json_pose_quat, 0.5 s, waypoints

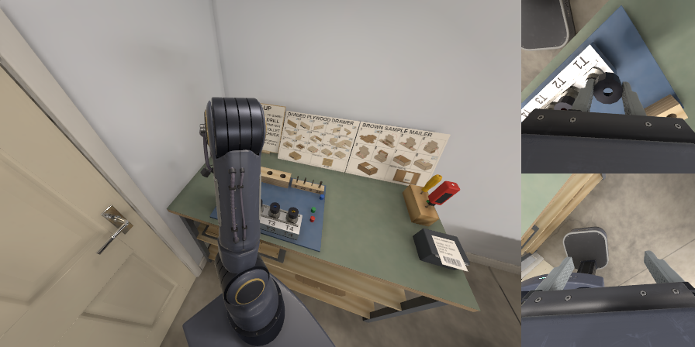R 391 -278 1197, 0 0 -100, 0 -100 0, 110. L 209 531 1018, 0 0 -100, 17 99 0, 41. Base. Head 54 45. Camera 20 66 1597, 42 57 -71, 80 -59 0
{"right": {"position": [0.391, -0.278, 1.197], "rotation": [0.000, 1.000, 0.000, -0.001], "gripper": 0.110}, "left": {"position": [0.209, 0.531, 1.018], "rotation": [0.001, 0.083, 0.997, 0.000], "gripper": 0.041}, "base": [0.000, 0.000, 0.000], "head": [0.934, 0.784]}

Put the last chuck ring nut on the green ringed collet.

{"right": {"rotation": [-0.001, 1.000, 0.000, -0.001]}, "left": {"position": [0.224, 0.503, 1.026], "rotation": [0.000, -0.409, 0.913, 0.001], "gripper": 0.031}, "head": [0.932, 0.783]}
